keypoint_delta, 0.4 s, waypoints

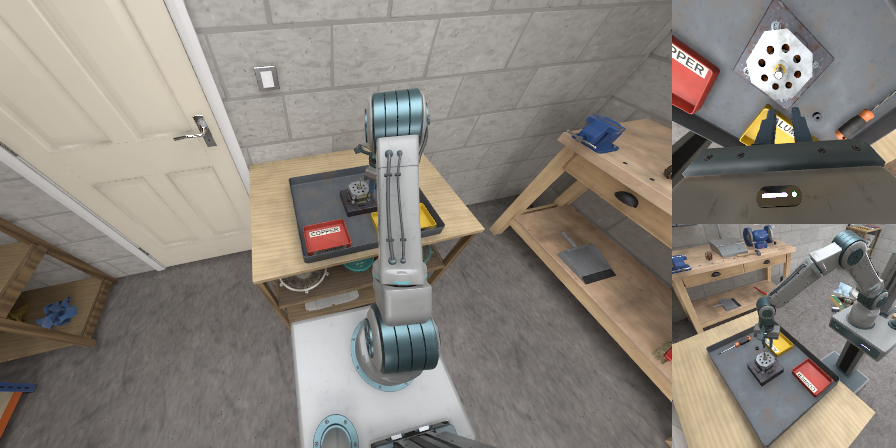R 149 626 662, 0 100 0, 52 1 85, 22. Base. Camera 756, 0 79 61, 100 0 0

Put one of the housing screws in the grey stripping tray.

R495528504500500500499501501 B500500500
